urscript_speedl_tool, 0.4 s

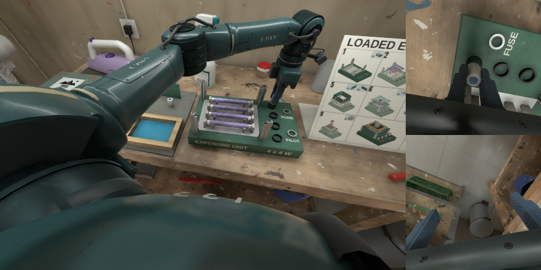R 450 263 -81, 1 100 0, -42 0 91, 110. L 246 342 454, 0 100 0, -16 0 -99, 19. Base. Head 36 50. Camera 426, 0 77 64, 100 0 0

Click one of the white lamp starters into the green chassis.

speedl(in_tool([0.000, 0.000, 0.000, 0.00, 0.00, 0.00]), a=5) # right
rq_move(0) # right
speedl(in_tool([0.004, 0.002, 0.029, 0.00, 0.00, 0.00]), a=5) # left
rq_move(254) # left
set_base([0.000, 0.000, 0.000])
set_head([0.00, 0.00])
